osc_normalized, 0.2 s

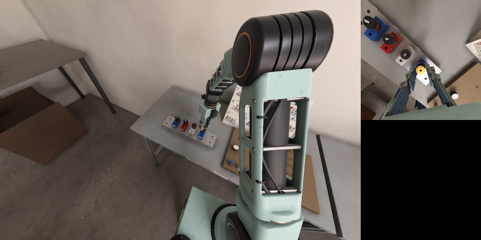R 463 210 99, 0 1 -100, 80 -59 0, 31. Base. Head 24 50. Camera -10 166 693, 59 26 -77, 40 -92 0

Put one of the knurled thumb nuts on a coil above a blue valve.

[-0.002, -0.003, -0.004, -0.008, -0.010, 0.431, 0.43, 0.000, 0.000, 0.000, 0.000, 0.000]
